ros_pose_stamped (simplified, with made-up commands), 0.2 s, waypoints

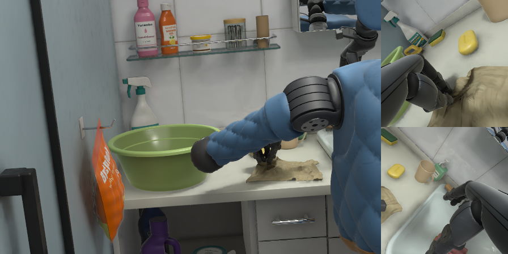R 463 9 255, 0 0 -100, 100 0 0, 96, tips 17 -13 122, 29 106 124, 6 107 125, -18 107 121. L 520 256 44, 11 13 -99, -85 -50 -16, 0, tips 16 -36 124, 24 -50 125, 6 -49 126, -13 -48 121. Camera -1225 650 567, 97 -10 -22, -12 -99 -8
right_pose: {position: {x: 0.4627, y: 0.0093, z: 0.2548}, orientation: {x: -0.707, y: -0.707, z: 0.001, w: 0.000}}
right_gripper: {position: 0.0960}
right_thumb: {thumb_x: 0.0168, thumb_y: -0.0127, thumb_z: 0.1219}
right_index: {index_x: 0.0291, index_y: 0.1059, index_z: 0.1235}
right_middle: {middle_x: 0.0056, middle_y: 0.1070, middle_z: 0.1246}
right_ring: {ring_x: -0.0180, ring_y: 0.1068, ring_z: 0.1211}
left_pose: {position: {x: 0.5197, y: 0.2563, z: 0.0444}, orientation: {x: -0.865, y: 0.494, z: -0.016, w: 0.083}}
left_gripper: {position: 0.0000}
left_thumb: {thumb_x: 0.0160, thumb_y: -0.0362, thumb_z: 0.1244}
left_index: {index_x: 0.0237, index_y: -0.0502, index_z: 0.1248}
left_middle: {middle_x: 0.0056, middle_y: -0.0489, middle_z: 0.1255}
left_ring: {ring_x: -0.0126, ring_y: -0.0477, ring_z: 0.1212}

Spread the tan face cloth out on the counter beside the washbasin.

right_pose: {position: {x: 0.4627, y: 0.0093, z: 0.2550}, orientation: {x: -0.707, y: -0.707, z: 0.001, w: 0.000}}
left_pose: {position: {x: 0.5127, y: 0.2422, z: 0.0466}, orientation: {x: -0.865, y: 0.483, z: -0.026, w: 0.129}}
left_thumb: {thumb_x: 0.0194, thumb_y: -0.0584, thumb_z: 0.1164}
left_index: {index_x: 0.0229, index_y: -0.0377, index_z: 0.1202}
left_middle: {middle_x: 0.0056, middle_y: -0.0417, middle_z: 0.1217}
left_ring: {ring_x: -0.0131, ring_y: -0.0476, ring_z: 0.1212}
